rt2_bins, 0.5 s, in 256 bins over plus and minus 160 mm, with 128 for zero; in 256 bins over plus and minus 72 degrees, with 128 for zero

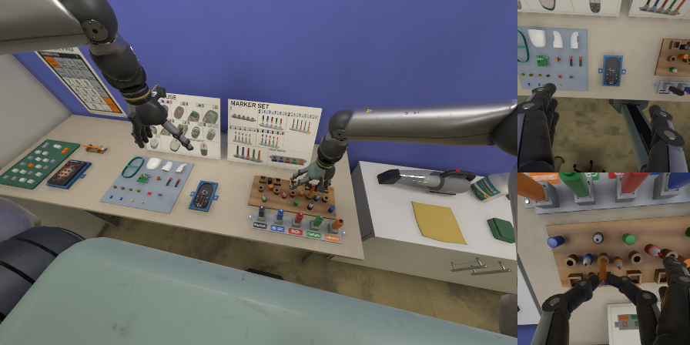R 528 -125 110, 0 0 -100, -4 100 0, 7, tips 0 -14 144, 23 86 141, 0 10 146, -23 87 140. L 447 378 329, 0 0 -100, 0 -100 0, 126, tips 0 76 145, 23 -74 147, 0 -74 147, -23 -74 147. Base. Camera 127 17 708, 57 12 -81, 21 -98 0

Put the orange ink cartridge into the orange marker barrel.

0 100 106 178 128 128 128 255 128 128 128 128 125 130 128 128 128 128 123 130 128 128 128 128 128 128 0 128 128 128 128 128 128 128 128 128 128 128 128 128 128 128
